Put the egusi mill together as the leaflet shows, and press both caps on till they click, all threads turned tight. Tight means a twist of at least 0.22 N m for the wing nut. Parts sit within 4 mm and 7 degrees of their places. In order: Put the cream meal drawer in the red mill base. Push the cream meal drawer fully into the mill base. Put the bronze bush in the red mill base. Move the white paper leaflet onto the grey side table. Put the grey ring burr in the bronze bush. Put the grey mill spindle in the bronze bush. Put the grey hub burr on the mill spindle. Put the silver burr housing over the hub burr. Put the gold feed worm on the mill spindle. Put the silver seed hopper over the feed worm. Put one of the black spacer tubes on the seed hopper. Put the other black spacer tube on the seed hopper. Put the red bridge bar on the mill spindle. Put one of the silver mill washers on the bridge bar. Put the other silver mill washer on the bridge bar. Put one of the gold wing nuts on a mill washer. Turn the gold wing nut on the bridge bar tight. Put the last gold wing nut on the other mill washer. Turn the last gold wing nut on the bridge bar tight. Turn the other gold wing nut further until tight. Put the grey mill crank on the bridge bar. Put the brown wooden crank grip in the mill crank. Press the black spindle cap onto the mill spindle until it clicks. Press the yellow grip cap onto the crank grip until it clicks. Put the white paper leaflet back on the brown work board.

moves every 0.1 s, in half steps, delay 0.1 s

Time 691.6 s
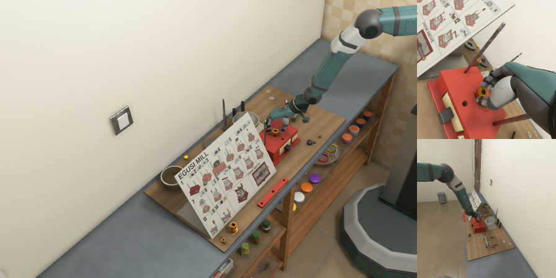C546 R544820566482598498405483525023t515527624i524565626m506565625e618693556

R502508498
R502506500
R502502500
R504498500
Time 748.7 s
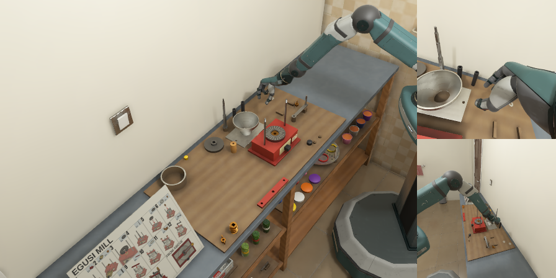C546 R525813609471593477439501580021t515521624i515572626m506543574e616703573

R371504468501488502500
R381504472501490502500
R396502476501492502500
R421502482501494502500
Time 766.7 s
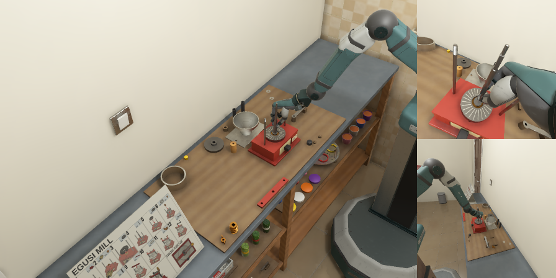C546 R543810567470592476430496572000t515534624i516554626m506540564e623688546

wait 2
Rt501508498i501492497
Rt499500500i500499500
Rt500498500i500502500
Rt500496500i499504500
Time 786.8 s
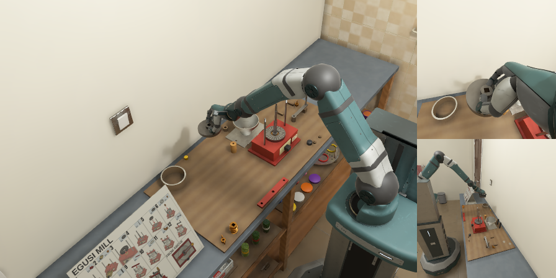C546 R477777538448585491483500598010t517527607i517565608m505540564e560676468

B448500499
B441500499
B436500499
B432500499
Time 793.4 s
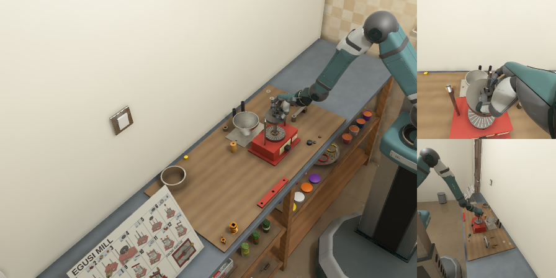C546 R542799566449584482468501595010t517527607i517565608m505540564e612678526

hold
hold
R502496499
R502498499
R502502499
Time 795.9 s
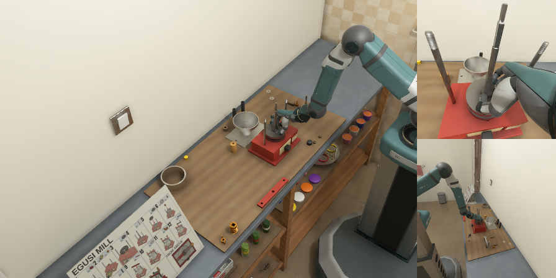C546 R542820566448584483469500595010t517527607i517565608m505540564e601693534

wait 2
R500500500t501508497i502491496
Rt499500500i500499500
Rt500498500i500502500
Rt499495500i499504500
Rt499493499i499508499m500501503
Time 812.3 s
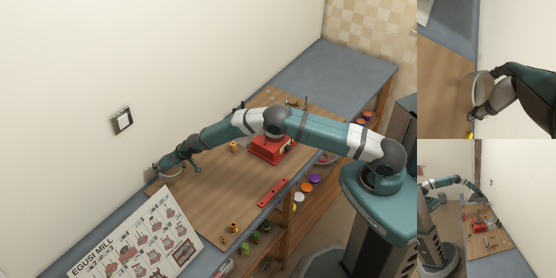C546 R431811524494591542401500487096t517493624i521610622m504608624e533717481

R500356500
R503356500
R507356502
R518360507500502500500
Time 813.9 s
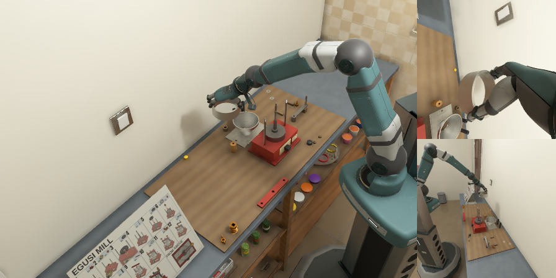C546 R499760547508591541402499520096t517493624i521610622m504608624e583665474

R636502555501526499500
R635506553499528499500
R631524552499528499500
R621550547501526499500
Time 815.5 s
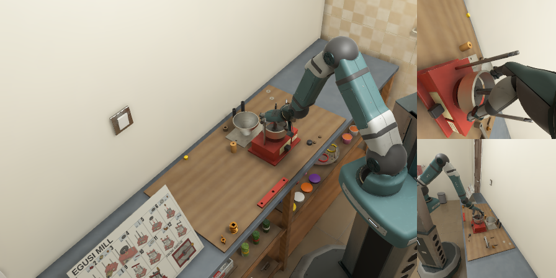C546 R543810564521591536413500550096t517493624i521610622m504608624e578681502

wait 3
R500500500
R499500501497500500500
R500502503496502499500
R500504503
R500506500497502500500
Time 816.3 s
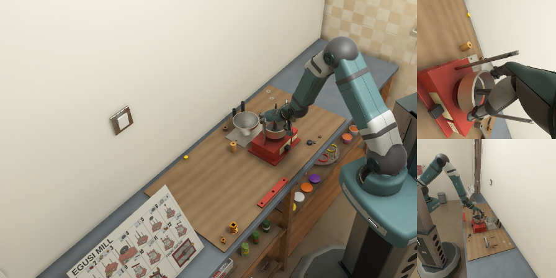C546 R543811565522591535414501551096t517493624i521610622m504608624e578681502

R500508500
R500508500
R500508500
R500506500
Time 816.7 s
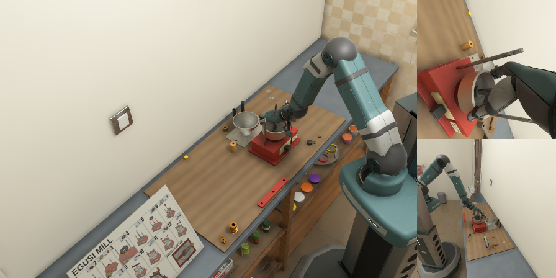C546 R543813565522592534414501551096t517493624i521610622m504608624e577683503

hold
hold
hold
R500506500499502501500
R500514500
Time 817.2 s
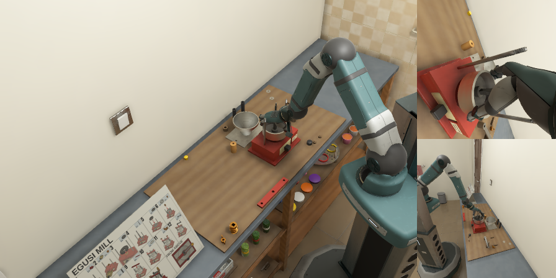C546 R543813565522592534414501551096t517493624i521610622m504608624e577683504

R500516500
R500516500
R500514500
R500510500
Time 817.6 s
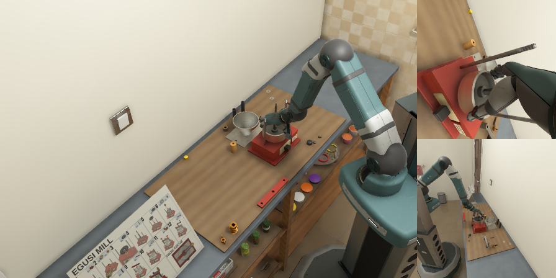C546 R543817565521592533415501552096t517493624i521610622m504608624e576686506

R500506497
hold
hold
R500500500
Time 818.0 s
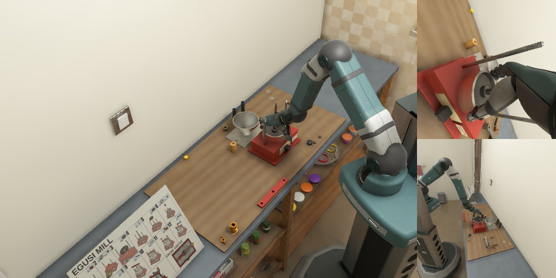C546 R543818565522592533415502552096t517493624i521610622m504608624e576686506

Rt500520502i499487504m500489501
R500500500500500500500t500507501i500496501m500496500
Rt500499500i500501499m500501499
Rt500497499i500502498m500503498
Rt500495499i500504497m500504497
Rt499487494i500509494m501510494
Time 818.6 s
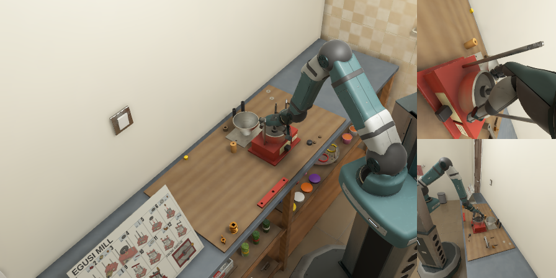C546 R543818565522592533415502552096t517489623i521612620m503612622e576686506

Ri500505497m501507496
Rt498493496i500499501m501501500
Rt499499499m500496503
Ri500496503
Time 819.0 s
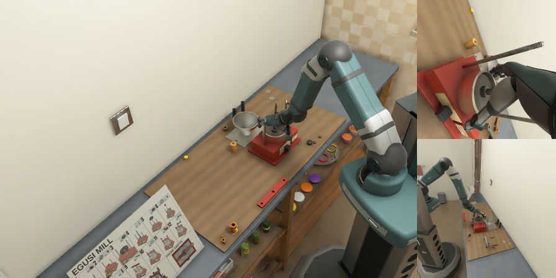C546 R543818565522592533415502552096t516479618i521616618m504616619e576686506

hold
hold
Rt501500500
R500498500t499503502i500494504m500494504
R500484500t499509505i500488505m500488504
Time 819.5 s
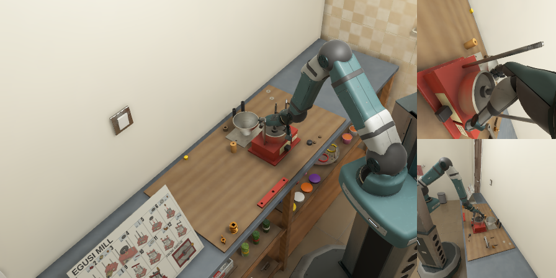C546 R543818565522592533415502552096t516480619i521613621m504613622e576686506

R500466500t499509505i500486505m500488504
R500450497t500512504i500499500m500489502
R500438494t500512502m500487500
R492422489500498500500m500488500
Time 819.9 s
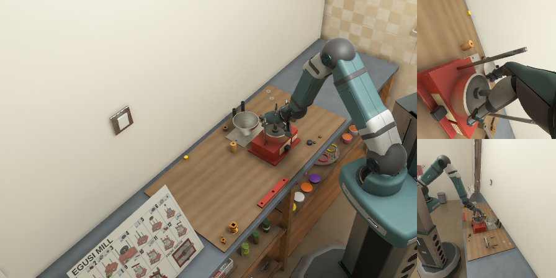C546 R543810564521592533415501552095t515491624i521602625m504600626e579680501

R479416476500494500500t500504500m500488500
R465424456500488500500t500512500m500488500
R453444440500482500500t500512500m500489500
R438468421500478500500t500512500m500495500
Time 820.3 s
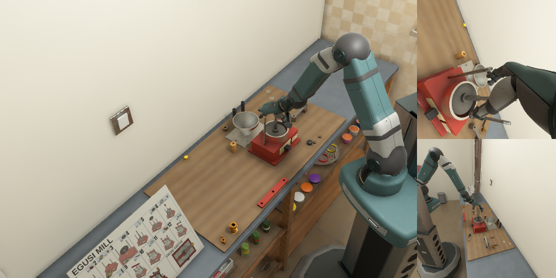C546 R538794557519592534411501546077t515503625i521605624m504584625e583670488

R425486405500472500500t500506500i500503499
R417494394500468500500t501508500i500490503m500496500
R413498387500468500500t500503500i500495501m500498500
R417500380500466500500t500503500i500488501
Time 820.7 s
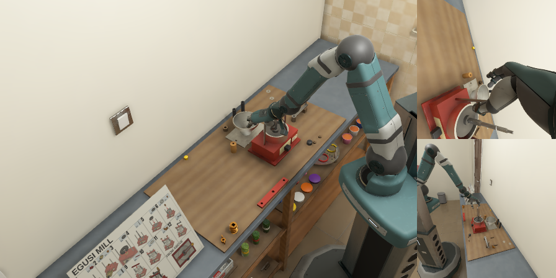C546 R520791535511592539403502524060t516514625i521599626m504578625e579667478

R423500377501466501500i500491499
R432500371500466503500t500501500i500491499
R437500366500466503500t500501500i500490500
R447502362500464500500i500488500
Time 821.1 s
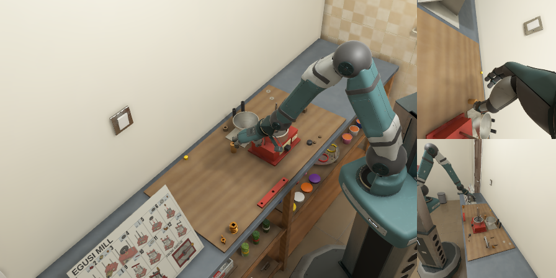C546 R506791510501591541400501500053t515515625i521588625m504579625e575666469

R456502359500464500500t501511498i500493500m500496499
R464500356500464503500t502527494i500486499m500491498
R472500352500464503500t500503500i500496500m500499500
R476506354499464501500t499490502i501500500m500504501
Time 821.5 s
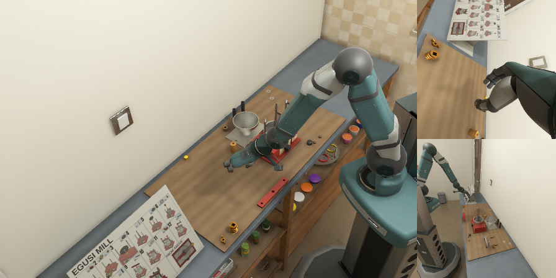C546 R498791481489591541403500474026t516532622i521574625m504573624e574665460

R480520358499464501500i500504500
R482554375499470501500
R486586399499476501500t500497500i500501500
R490606435499484501500
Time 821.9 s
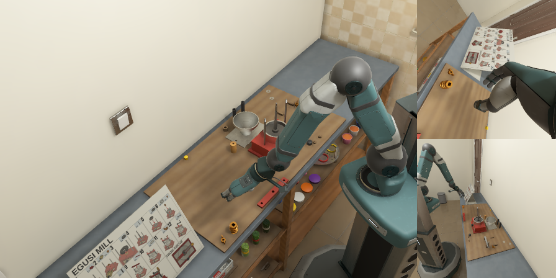C546 R495800457480591538411500454047t515516625i521578625m504578625e563670452

R496610467
R500590486
R500564494
R500532497
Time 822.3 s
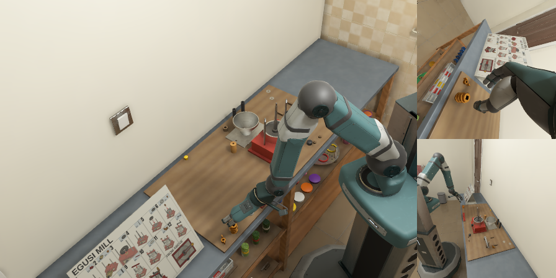C546 R494818453479591537413500451048t515516625i521578625m504579625e547684451

R500512497
hold
hold
hold
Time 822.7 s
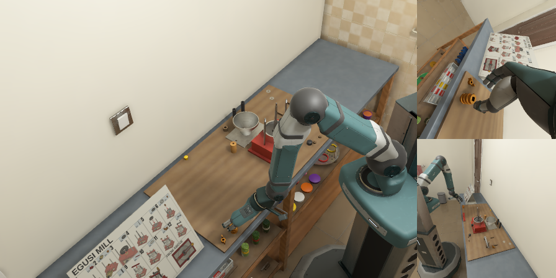C546 R494821452479591536413499451048t515516625i521578625m504579625e545685451

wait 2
R496518507501500499500
R493538515501502499500
R488550520500504497500
R488550520499506499500
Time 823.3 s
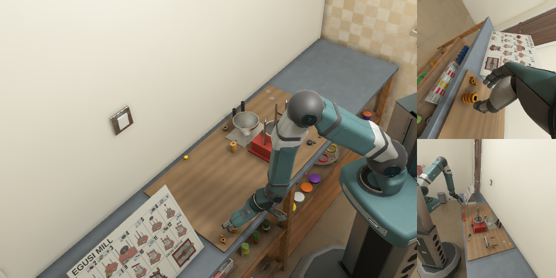C546 R493826454480591537412500452048t515516625i521578625m504579625e541691452

R491544517500504500500
R494534514
R496520510500502500500
hold
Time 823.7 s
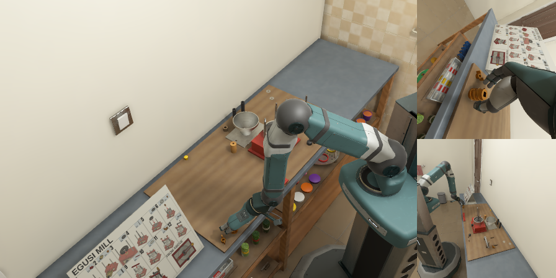C546 R491834458481591538411501454048t515516625i521578625m504579625e536698454

hold
hold
Rt500506500i500495500m500495500
hold
Ri500495500m500495500
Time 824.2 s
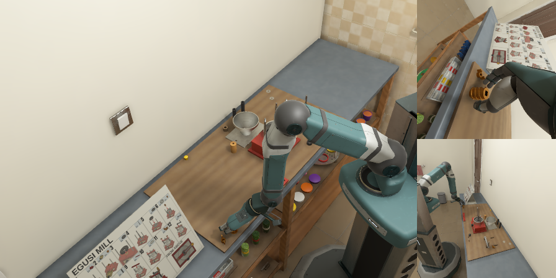C546 R491835458481591538411501455043t515518625i521576625m504576625e536698454

Rt500505500i500495500m500495500
Rt500505500i500495500m500495500
Ri500495500m500495500
Rt500505500i500495500m500495500
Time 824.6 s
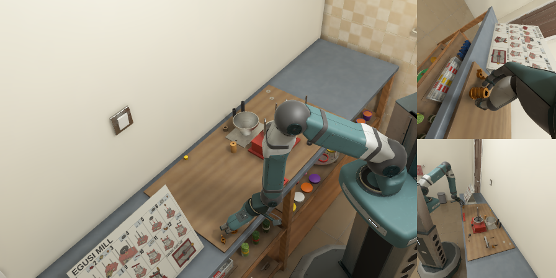C546 R491835458481591538411501455031t515524625i521570625m504570625e536698454

Rt500505500i500495500m500495500
Rt500500499i500499500m500495500
Rt500506498i500497499m500498499
Rt501513496i500493498m500497498
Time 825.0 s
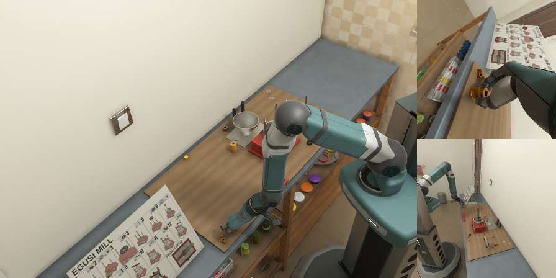C546 R491835458481591538411501455027t515524625i521567626m504566626e536698454

Rt501519495i499490497m500496498
hold
Rt501516496
Rm500495498
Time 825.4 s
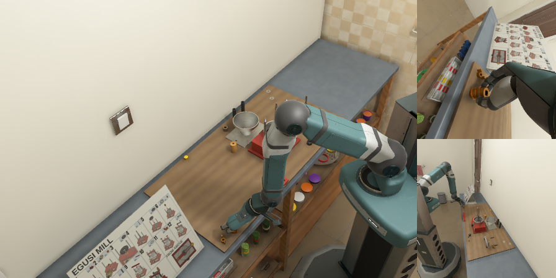C546 R491835458481591538411501455025t515527624i521566625m504567625e536698454

hold
hold
hold
Rm500496501
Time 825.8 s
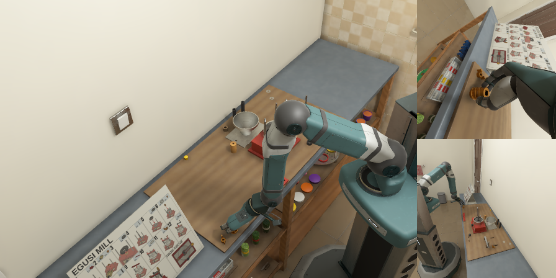C546 R491835458481591538411501455024t515527624i521566625m504566625e536698454

Ri500492498
hold
Rt502515496
hold
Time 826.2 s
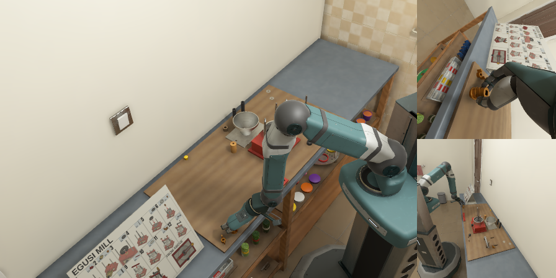C546 R491835458481591538411501455024t515527624i521567625m503566627e536698454

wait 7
R499500501
hold
hold
hold
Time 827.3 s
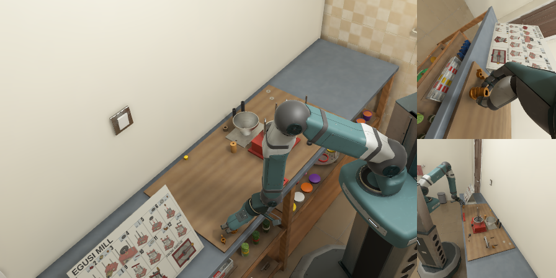C546 R491835458481591538411501455024t515527624i521567625m503566627e536698454

R500480506500502500500
R500456517500504500500
R499436542501510501500
R502424568500516500500
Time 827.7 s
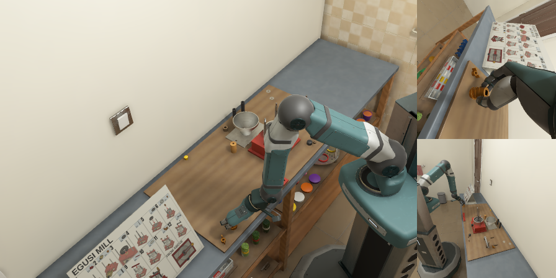C546 R491825464483591539409500459024t515528624i521567625m503566627e541691456

R500414586500520500500
R500408598500522500500
R500404603500524500500
R500402603500524500500
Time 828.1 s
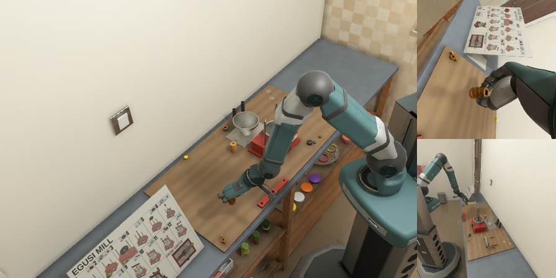C546 R491808481489591540404500473024t515528624i521567625m503566627e555677464

R500402603500522500500
R501402605501522499500
R501404605501520499500
R501404605501520501500
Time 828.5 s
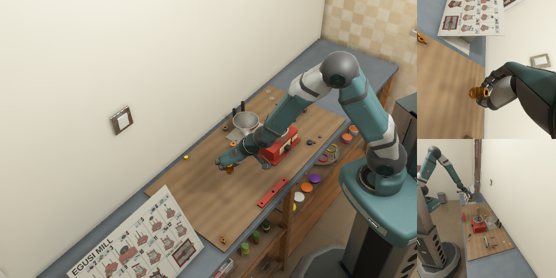C546 R491788502496591542401501488024t515528624i521567625m503566627e570668467

R500410598501518501500
R501420588500516500500
R502438568500512500500
R502456548500508500500
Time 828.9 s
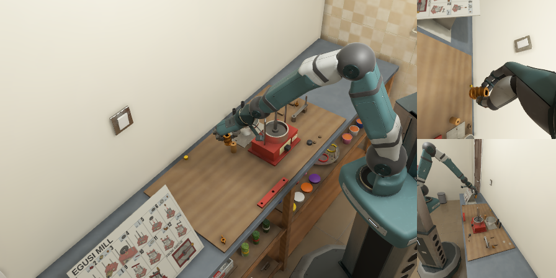C546 R491770521501591542400501501024t515528624i521567625m503566627e578665468

R502478526
R501492510
hold
R501500501500500500500
hold
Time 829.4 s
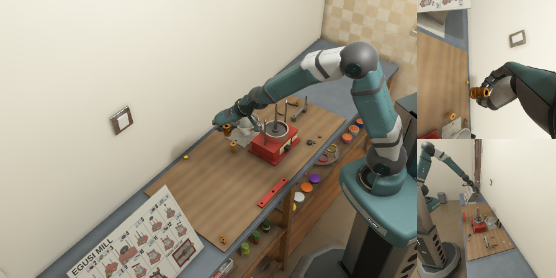C546 R491768523502591542400501502024t515528624i521567625m503566627e579664468

B500500508
B500500523
R500498497 B500500540
B500500554
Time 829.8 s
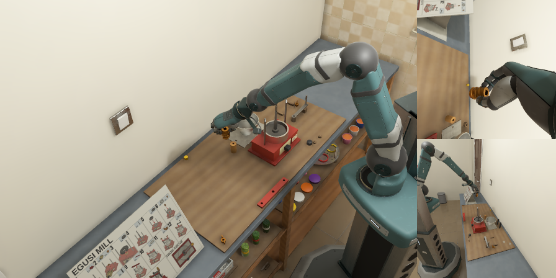C546 R487769515499591542400501496024t515528624i521567625m503566627e578664466

R500498497 B500500564
B500500570
B500500571
B500500569
